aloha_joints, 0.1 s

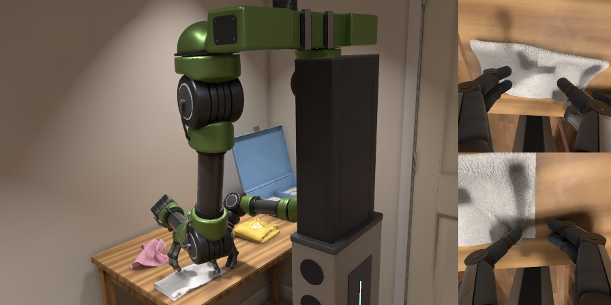R joints -8 -9 93 43 -78 94, 399 -99 18, 0 4 -100, -6 -100 -4, 39, tips 0 -29 145, 12 28 146, -12 28 146. L joints -19 4 88 38 -81 104, 466 22 67, 0 1 -100, -4 -100 -1, 67, tips 0 43 145, 12 -42 147, -12 -42 147. Torso joints 745. Base. Camera -572 842 782, 68 -70 -24, -73 -69 -5
[-0.328, 0.072, 1.539, 0.658, -1.418, 1.819, 0.54, 0.000, 0.043, 0.145, 0.012, -0.042, 0.147, -0.012, -0.042, 0.147, -0.133, -0.155, 1.625, 0.745, -1.368, 1.640, 0.31, 0.000, -0.029, 0.145, 0.012, 0.028, 0.146, -0.012, 0.028, 0.146, 0.745, 0.000, 0.000, 0.000]

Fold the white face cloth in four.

[-0.350, 0.063, 1.508, 0.663, -1.388, 1.793, 0.64, 0.000, 0.050, 0.145, 0.012, -0.049, 0.147, -0.012, -0.049, 0.147, -0.131, -0.155, 1.619, 0.746, -1.367, 1.636, 0.33, 0.000, -0.028, 0.145, 0.012, 0.029, 0.146, -0.012, 0.030, 0.147, 0.745, 0.000, 0.000, 0.000]
